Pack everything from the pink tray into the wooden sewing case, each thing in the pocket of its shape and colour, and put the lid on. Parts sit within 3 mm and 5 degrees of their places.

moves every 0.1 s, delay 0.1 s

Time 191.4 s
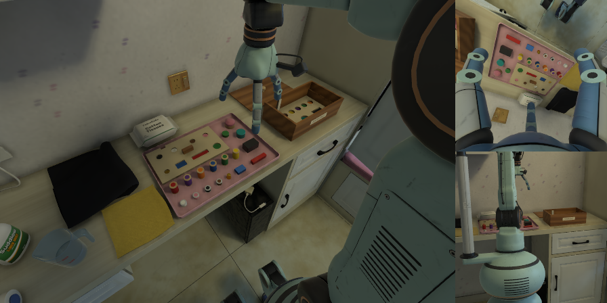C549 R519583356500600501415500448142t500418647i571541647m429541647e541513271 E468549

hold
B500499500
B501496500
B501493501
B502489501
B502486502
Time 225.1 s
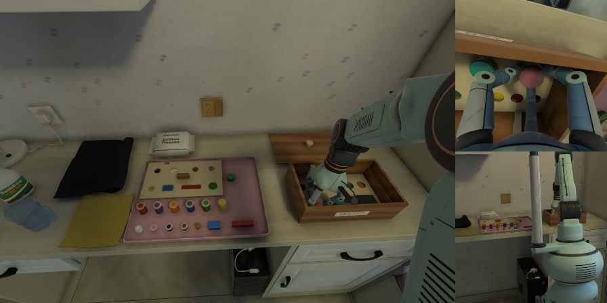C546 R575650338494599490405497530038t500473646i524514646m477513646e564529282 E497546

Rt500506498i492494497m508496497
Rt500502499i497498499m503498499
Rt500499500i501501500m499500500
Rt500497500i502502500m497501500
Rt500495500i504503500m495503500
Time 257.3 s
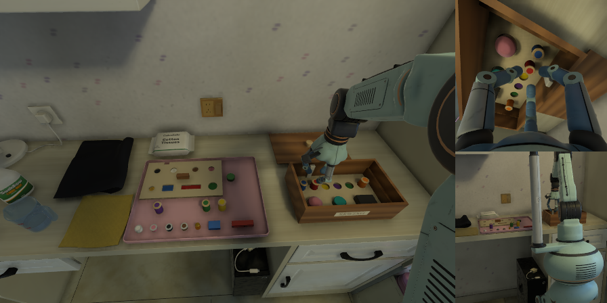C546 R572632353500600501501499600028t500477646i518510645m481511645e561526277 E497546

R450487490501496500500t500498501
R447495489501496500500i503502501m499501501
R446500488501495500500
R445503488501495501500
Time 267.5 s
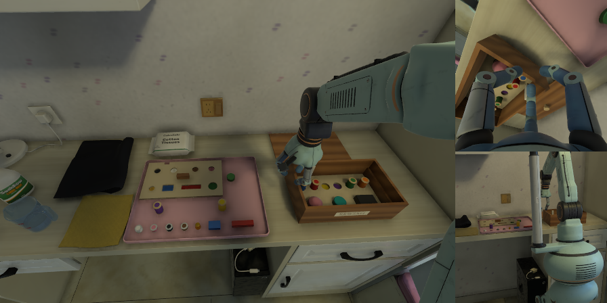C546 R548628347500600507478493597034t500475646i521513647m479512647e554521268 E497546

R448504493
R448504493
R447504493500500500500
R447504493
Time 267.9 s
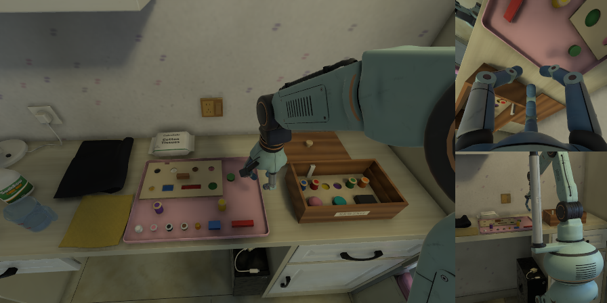C546 R525630343500600507478493597034t500475646i521513647m479512647e548522269 E497546

R446505493
R447505493
R447505493
R447505493
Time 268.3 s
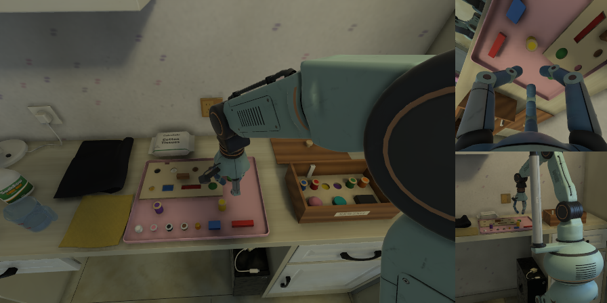C546 R501632340501600507478493597034t500475646i521513647m479512647e539525273 E497546

R446506493
R447506493
R447506493
R447506493
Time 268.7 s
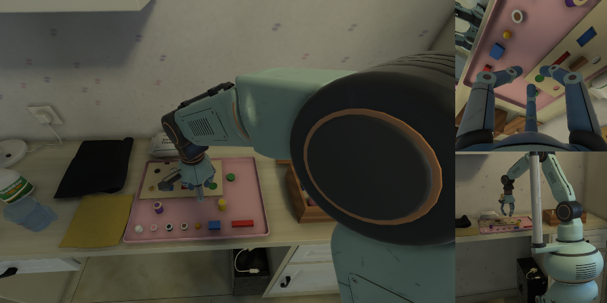C546 R478634337501600507478493597034t500475646i521513647m479512647e527531276 E497546

R448508493
R449510493
R459512494
R473515496
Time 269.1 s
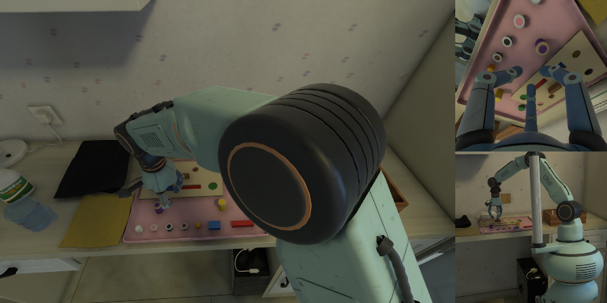C546 R455638334500600507478494597034t500475646i521513647m479512647e514540279 E497546

R487513498
R495508500
R499504500
hold
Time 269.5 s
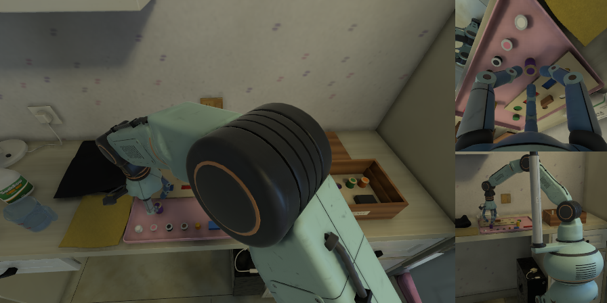C546 R449643333500600507478493597034t500475646i521513647m479512647e511542280 E497546

hold
hold
hold
hold
R500505500
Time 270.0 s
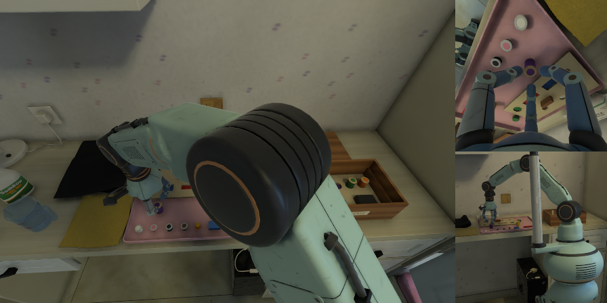C546 R449643333500600507478493597034t500475646i521513647m479512647e511542280 E497546

R500510499
R500511500
R500510500t500505500i494496500m505497500
R500508500t500511500i489493500m511494500
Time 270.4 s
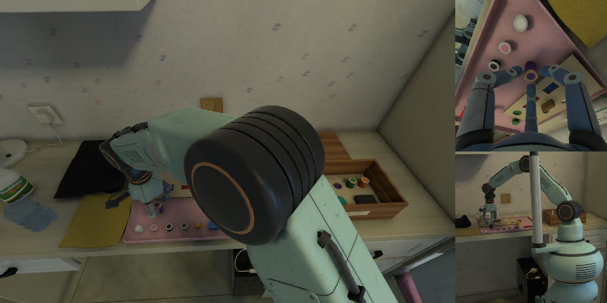C546 R449648333500600507478493597032t500476646i521512647m479512647e510544281 E497546

R500504500t500511501
R500502500t500501499i497498498m503498498
Rt500503497i493496495m507496495
Rt500507494i488494492m512493492
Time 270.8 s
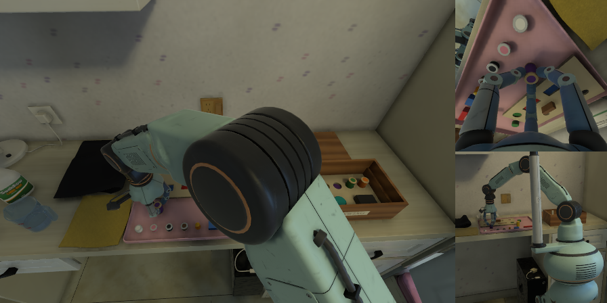C546 R449649333500600507478493597022t500480647i516509647m484510647e510544281 E497546

Rt500509495
R501498500
R504492500t500508497
R510485501
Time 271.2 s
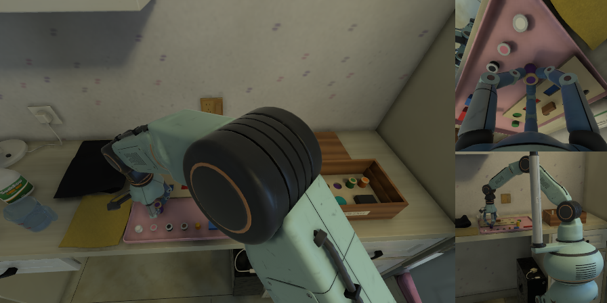C546 R450647333500600507478493597021t500481645i516508646m484509646e511543281 E497546

R525483504
R539483506
R548485507
R551487507
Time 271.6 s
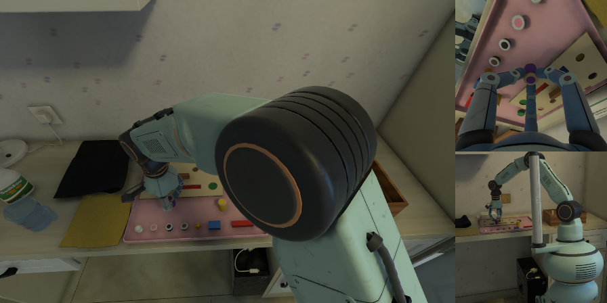C546 R465640335499600507478493597021t500481646i515508646m484509646e521535279 E497546

R554487508
R553488508
R552489507
R552488508
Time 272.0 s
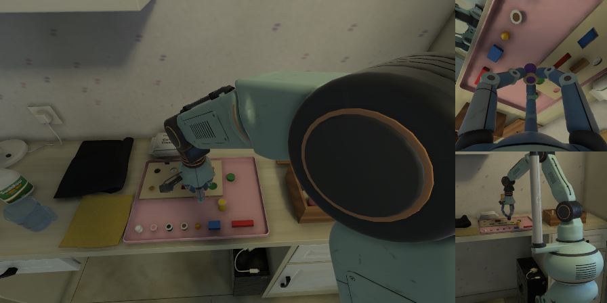C546 R489635338499600507478493597021t500481646i515508646m484509646e535527275 E497546

R553488508
R553489508
R553489508
R553489508
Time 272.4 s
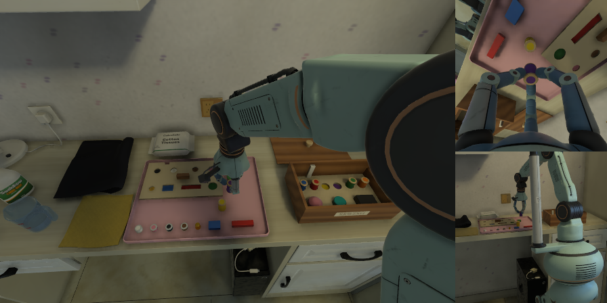C546 R512630342499600507478493597021t500481646i515508646m484509646e545523270 E497546

R552490508
R553490508
R553491508
R553491508
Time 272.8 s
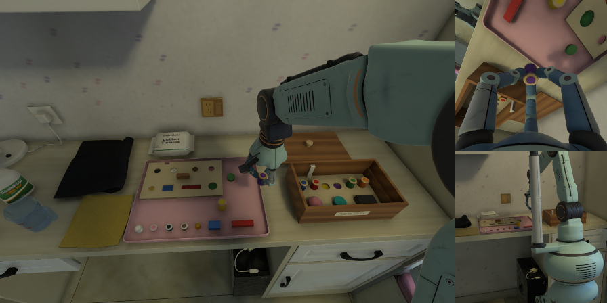C546 R536626346499600507478493597021t500481646i515508646m484509646e552521267 E497546

R554492508
R554493508500500500500
R554495508
R553496509
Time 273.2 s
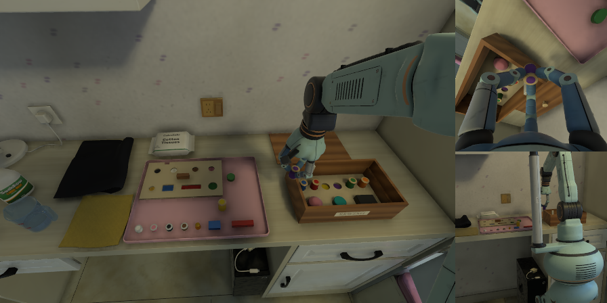C546 R560623349499600507478493597021t500481646i515508646m484509646e557520267 E497546

R553498509
R553502508
R553507508
R551513508
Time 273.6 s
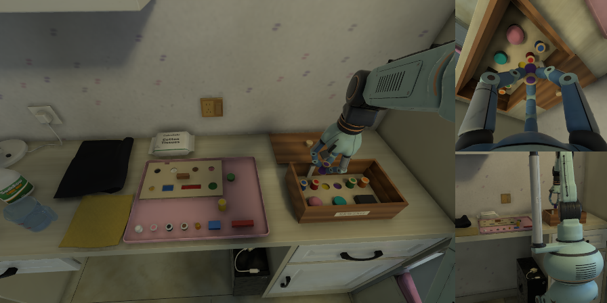C546 R584623353499600507478493597021t500481646i515508646m484509646e563523272 E497546

R544524507
R537535506i489495495m511493494
R522539504
R509536502
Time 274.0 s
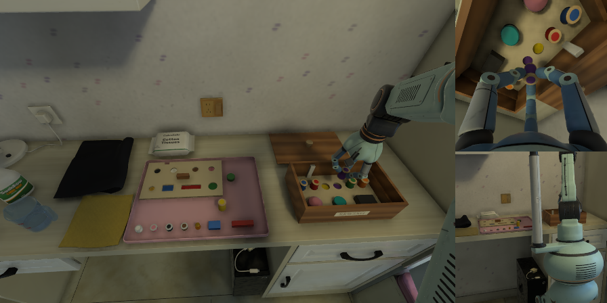C546 R599637355499600506478494597021t500481646i515508646m484509646e571530282 E497546

R502523500
R500510500
hold
hold
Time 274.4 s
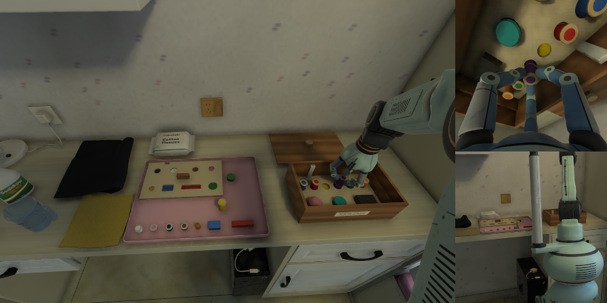C546 R600643355500600507478493597021t500481646i515508646m484509646e572532284 E497546

hold
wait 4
R499502500
R499505500
R499507500
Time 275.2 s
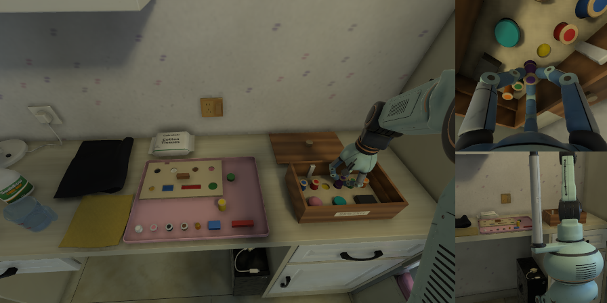C546 R600644355500600507478493597021t500481646i515508646m484509646e572532285 E497546

R500508500
R500508500
R500507500
hold
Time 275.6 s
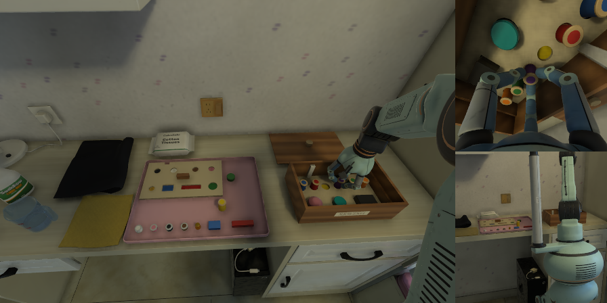C546 R600648355500600507478493597021t500481646i515508646m484509646e572534286 E497546

hold
hold
Rt500504498i495498498m506496497
Rt500501500i499500500m501500500
Rt500498500i502501500m498501500
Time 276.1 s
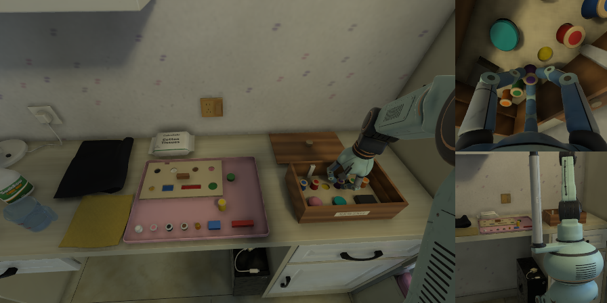C546 R600648355500600507478493597022t500480646i516509647m483509646e572534286 E497546

Rt500496500i504502500m496502500
Rt500495500
Ri503502500
Ri503502500m497502500
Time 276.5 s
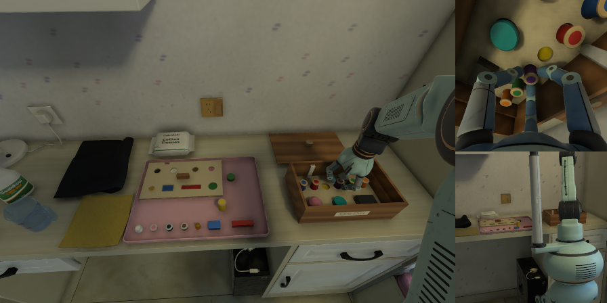C546 R600648355500600507478493597031t500475646i520511647m480511646e572534286 E497546

hold
R500493500
R500480500i501501500
R495469498500501500500
R486463497
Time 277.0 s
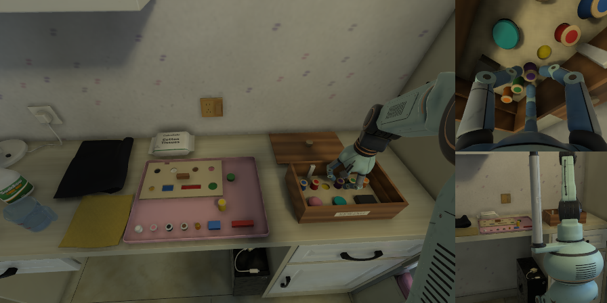C546 R599642355500600507478493597034t500475646i522512647m478512646e571531282 E497546

R473466495499501500500m501500500
R460476492499502500500
R451486491499503500500
R448493490498503501500
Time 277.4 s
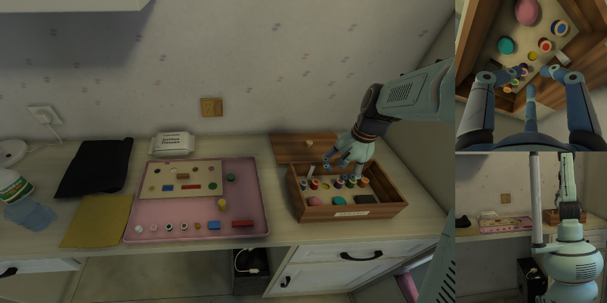C546 R586629352500600506481494598034t500475646i522512647m478512646e563524274 E497546

R447498489498502501500
R448502490499502500500
R447504490499503500500
R447504490498503501500
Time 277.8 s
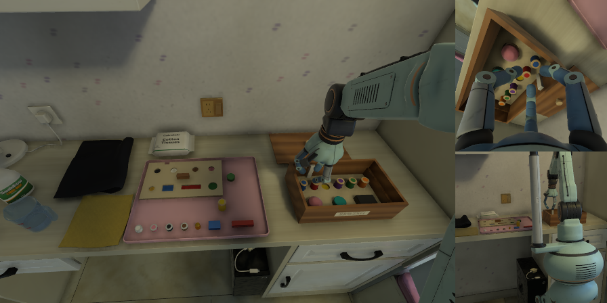C546 R562629348501600505485495599034t500475646i522512647m479512646e557522270 E497546

R447506490498503501500
R447507490499503501500
R447508489499503501500
R447508489499503501500
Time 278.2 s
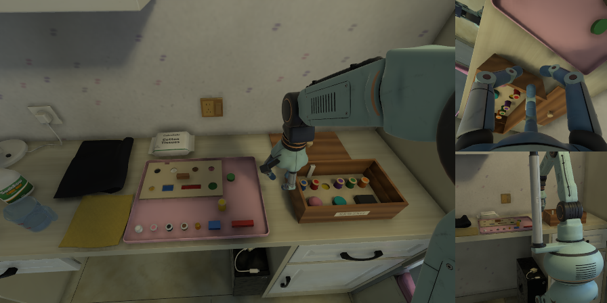C546 R539631343501600503489497599034t500475646i522512647m479512646e551522269 E497546

R449508490499502501500
R448509491499502501500
R449510491499502501500
R449513490499502501500
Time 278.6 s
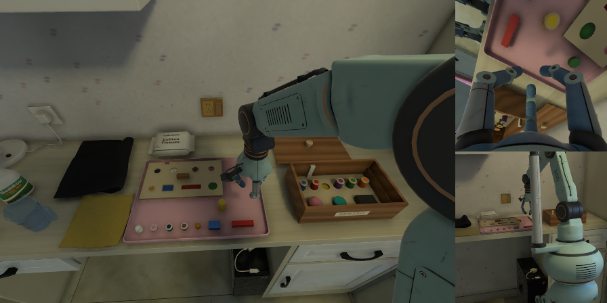C546 R516635339501600501493499600034t500475646i522512647m479512646e544524272 E497546

R459515492499502501500
R473517495
R487515498
R496510499
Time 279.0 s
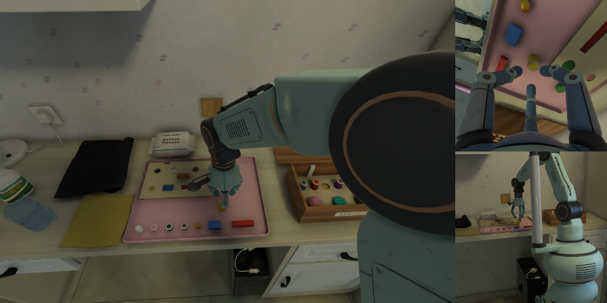C546 R500642335501600500495500600034t500475646i522512647m479512646e537528276 E497546

R499504500
hold
hold
hold
hold
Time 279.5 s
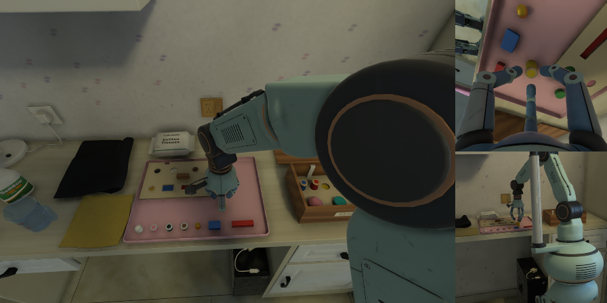C546 R499644335500600500495500600034t500475646i522512647m479512646e537528277 E497546

hold
R500505501
R501509501
R501510501
R500510500t500505500i495497500m505497500
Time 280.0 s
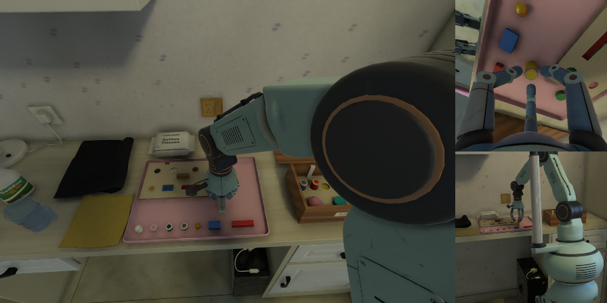C546 R500647336500600500495500600034t500475646i522512647m479512646e536529278 E497546

R500507500t500511500i490494500m510494500
R500504500t500511500i490494500m510494500
Rt500501500i497499499m502499499
Rt500503497i494497496m506497496
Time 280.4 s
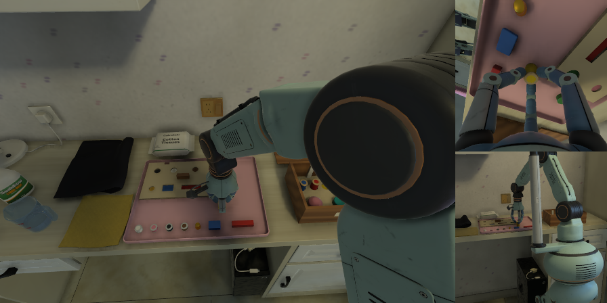C546 R500649336500600500495500600022t500481648i517510648m484510648e536530279 E497546

Rt500507495i490494493m510494493
Rt500509495i489493493m512493493
R500498500m511494494
R502489500i490494495m510494495
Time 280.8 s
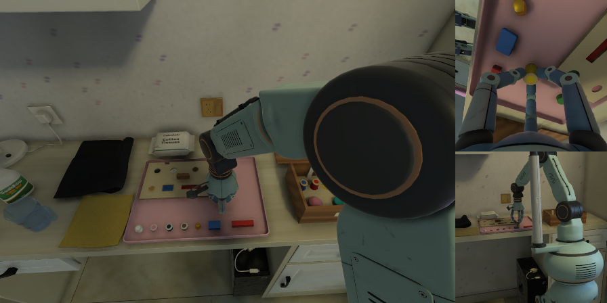C546 R500649336500600500495500600021t500481646i516509646m485509646e536530279 E497546

R506478501t500508497
R518472504
R531473507
R540476508
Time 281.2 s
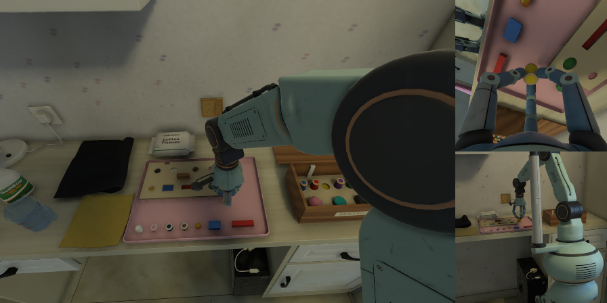C546 R508638338500600501495499600021t500481646i516509646m485509646e542525274 E497546

R545479509
R547482510
R548484511
R548485510
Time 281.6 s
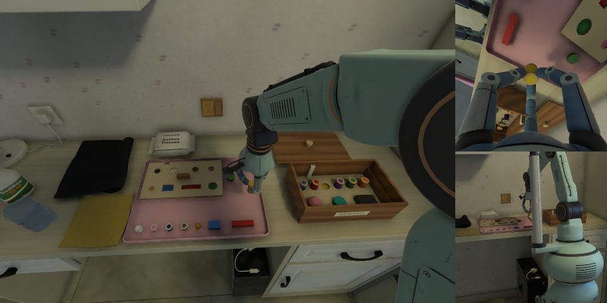C546 R528629342499600500495500600021t500481646i516509646m485509646e549522270 E497546

R548486510
R548487510
R549488511
R549490511
